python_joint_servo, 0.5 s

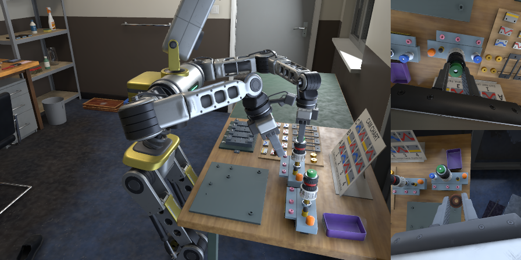R joints 131 67 -114 120 -86 72 38, 446 -252 280, 45 12 -88, 26 -96 0, 25. L joints 100 14 -97 73 -79 89 -125, 509 42 187, 0 0 -100, 5 100 0, 26. Torso joints 356. Base. Camera 472 -1044 703, -29 86 -43, 95 32 -2
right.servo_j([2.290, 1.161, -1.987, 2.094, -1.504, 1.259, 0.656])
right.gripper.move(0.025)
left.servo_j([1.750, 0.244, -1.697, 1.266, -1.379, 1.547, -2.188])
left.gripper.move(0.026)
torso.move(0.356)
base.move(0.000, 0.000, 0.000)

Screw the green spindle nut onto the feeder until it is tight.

right.servo_j([2.289, 1.162, -1.987, 2.095, -1.505, 1.258, 0.657])
right.gripper.move(0.013)
left.servo_j([1.782, 0.240, -1.748, 1.266, -1.336, 1.515, -1.018])
left.gripper.move(0.037)
